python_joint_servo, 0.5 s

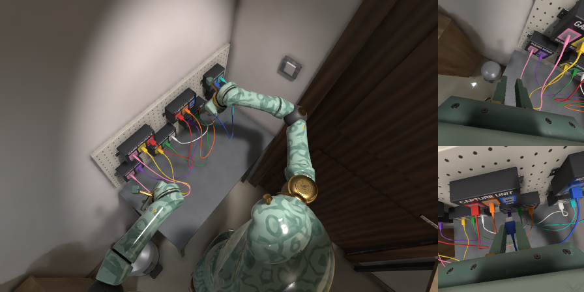R joints 94 64 -71 102 106 -100 67, 553 -364 1169, 50 0 -86, 0 -100 0, 20. L joints 114 25 -96 114 112 -109 133, 477 82 1151, 49 9 -87, 17 -99 0, 19. Torso joints 376. Base. Camera 198 195 2103, 19 -42 -89, -80 -58 11
right.servo_j([1.634, 1.120, -1.238, 1.777, 1.845, -1.746, 1.170])
right.gripper.move(0.020)
left.servo_j([1.991, 0.442, -1.677, 1.990, 1.954, -1.897, 2.325])
left.gripper.move(0.019)
torso.move(0.376)
base.move(0.000, 0.000, 0.000)

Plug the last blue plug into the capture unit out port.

right.servo_j([1.631, 1.062, -1.242, 1.691, 1.811, -1.739, 1.180])
right.gripper.move(0.000)
left.servo_j([1.990, 0.443, -1.676, 1.988, 1.953, -1.896, 2.323])
